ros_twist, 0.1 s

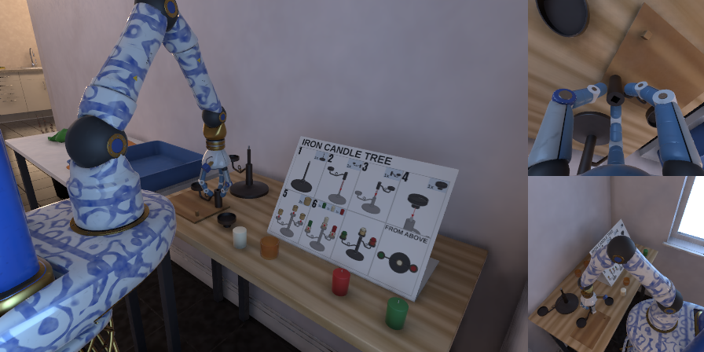R 455 -7 64, 0 0 -100, 25 97 0, 29, tips 0 -24 146, 20 12 146, -19 11 147. Base. Camera -354 -584 511, 83 42 -37, 45 -89 1

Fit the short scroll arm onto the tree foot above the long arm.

twist: {linear: {x: 0.001, y: 0.000, z: -0.012}, angular: {x: 0.00, y: 0.00, z: 0.00}}
gripper: {position: 0.022}
thumb: {thumb_x: 0.000, thumb_y: 0.000, thumb_z: 0.000}
index: {index_x: -0.011, index_y: -0.006, index_z: 0.000}
middle: {middle_x: 0.011, middle_y: -0.006, middle_z: 0.000}
cmd_vel: {linear: {x: 0.000, y: 0.000}, angular: {z: 0.00}}
